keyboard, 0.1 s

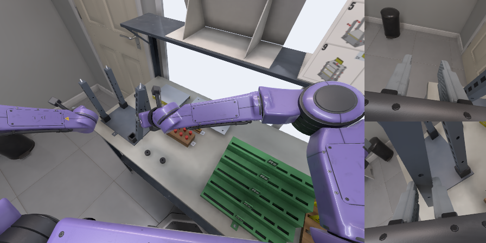R -159 438 371, -61 60 53, 77 29 56, 25. L -497 476 421, -74 41 53, 58 0 81, 43. Base. Head 6 52. Camera 650, 0 78 62, 100 0 0

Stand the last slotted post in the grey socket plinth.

R> a13 f1 w1 i2 q3 l2 x24
